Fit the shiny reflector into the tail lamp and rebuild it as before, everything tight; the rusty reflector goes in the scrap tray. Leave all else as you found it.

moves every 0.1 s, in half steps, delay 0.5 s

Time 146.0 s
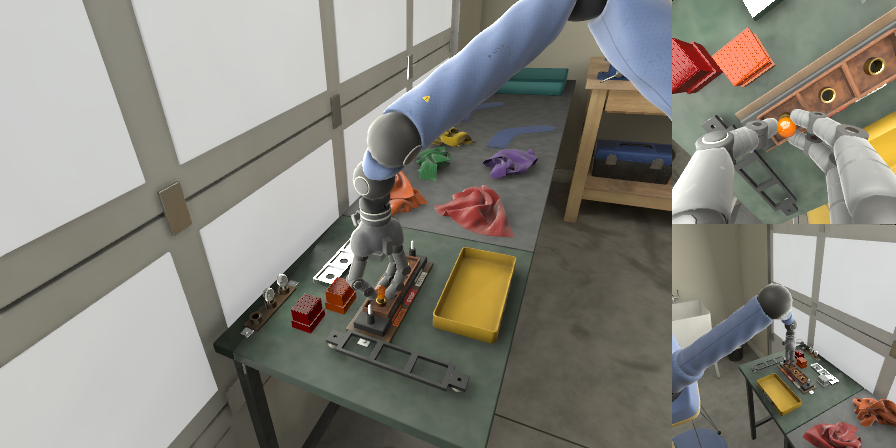C530 R510645427501600500586499551012t500482675i515517677m485516677e605508454

R407480497502526499500
R387488499502530499500
R378494499500532500500
R378498499501534502500
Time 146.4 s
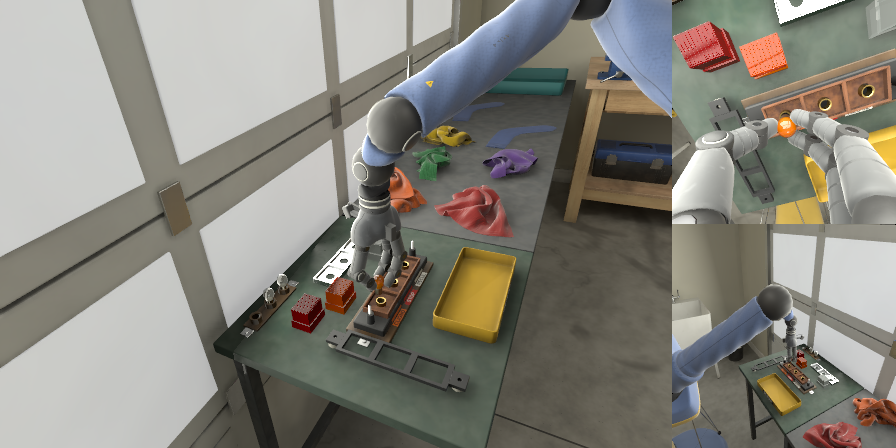C530 R509637427500600501577500564012t500482675i515517677m485516677e607509457

R378504499501534502500
R378508499501532502500
R378518499501532502500
R383526499502532503500
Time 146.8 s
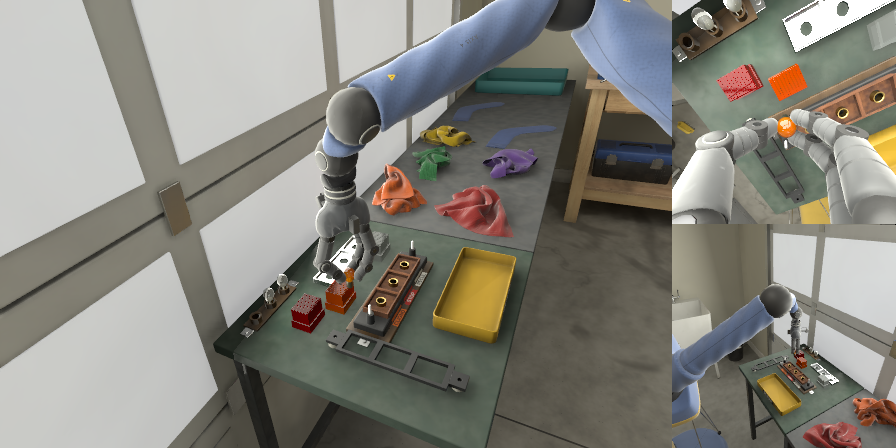C530 R490632427501600501587499549012t500482675i515517677m485516677e594513449

R398536497504528503500
R421542498503522501500
R449542499501514502500
R478534501502508503500
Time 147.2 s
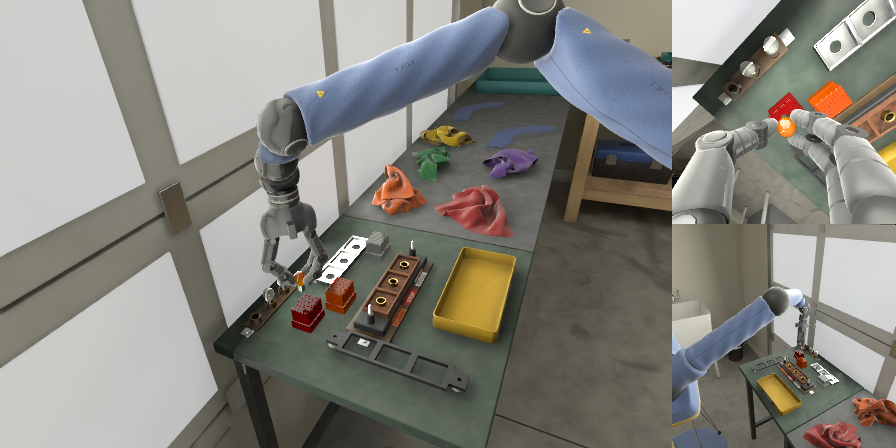C530 R464633428502600499596499527012t500482675i515517677m485516677e572523436

R496524500
R502514499
R501506497
hold
